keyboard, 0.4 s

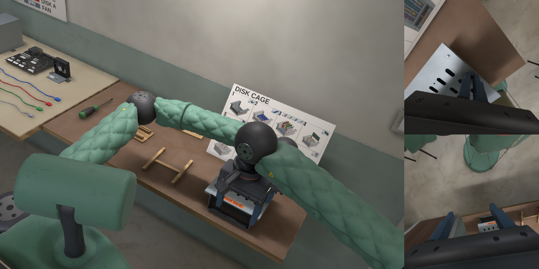R 172 692 611, 0 100 0, -86 0 52, 80. L 347 944 901, -1 100 -1, 2 -1 -100, 8. Base. Camera 1034, 8 61 79, 99 -13 0

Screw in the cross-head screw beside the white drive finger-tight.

L> z15
